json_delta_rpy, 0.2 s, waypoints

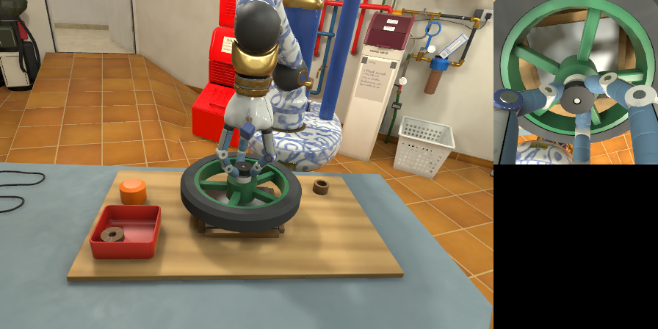R 558 -43 968, 0 1 -100, -37 -93 0, 28, tips 0 -21 146, 23 5 145, -11 17 145. Camera 1090 33 1277, -86 -12 -49, -18 98 9

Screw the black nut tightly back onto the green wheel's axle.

{"arm": {"position": {"x": 0.8, "y": -1.5, "z": 0.8}, "rotation": {"roll": -0.5, "pitch": 0.1, "yaw": 4.0}, "grip": 0.09, "thumb": {"thumb_x": 0.0, "thumb_y": 9.0, "thumb_z": -4.0}, "index": {"index_x": -13.0, "index_y": -3.0, "index_z": -5.0}, "middle": {"middle_x": 9.0, "middle_y": -12.0, "middle_z": -6.0}}}
